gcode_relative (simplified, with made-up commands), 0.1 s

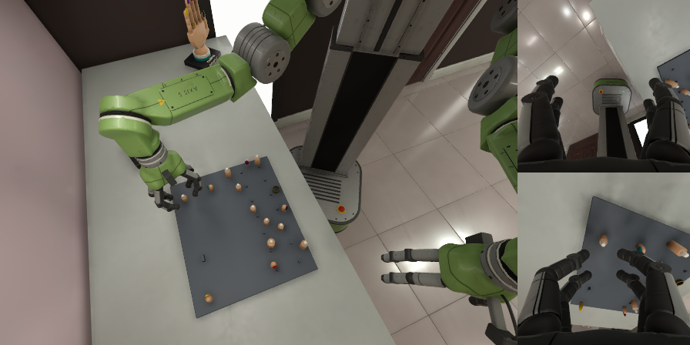R 483 -441 77, 10 14 -98, -81 59 0, 39, tips 19 -28 147, 18 27 147, -18 28 147, -18 -28 147. L 562 105 167, 0 0 -100, 0 -100 0, 126, tips 18 74 147, 18 -74 147, -18 -74 147, -18 74 147. Base. Camera 674 -182 638, -47 -13 -87, -24 97 -1

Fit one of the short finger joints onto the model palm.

T1 G91 G1 X-0.1 Y-0.3 Z-4.6 A0.0 B0.0 C0.0 S38.1
T1 M100 (thumb) 0.0 1.5 -0.5
T1 M100 (index) 0.0 -1.9 -0.5
T1 M100 (middle) 0.0 -1.9 -0.5
T1 M100 (ring) 0.0 2.0 -0.5
